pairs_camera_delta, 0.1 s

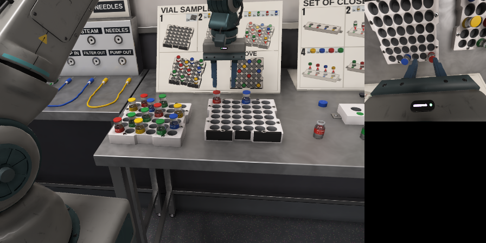R 119 -112 812, 7 86 51, -99 -2 17, 40. Base. Camera 426, -6 -86 -51

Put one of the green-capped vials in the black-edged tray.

position x=-57 y=+3 z=+2 rotation rx=-0.4 ry=+0.2 rz=+0.6 | base forward=+0 left=+0 turn_left=+0.0
